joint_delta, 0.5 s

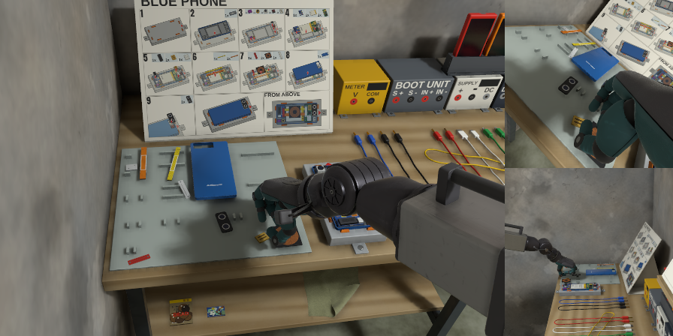R joints 44 73 93 9 -32 2, 558 -444 25, 17 7 -98, 65 -76 6, 2, tips 18 33 104, 18 63 105, 7 36 87, -9 31 78, -18 32 70. Torso joints 681. Base. Camera 487 56 588, 15 -74 -65, -97 -25 6

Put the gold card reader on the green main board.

R493480508495520508501t500500500i500500501m500500500r500500499l500500500 B500500500
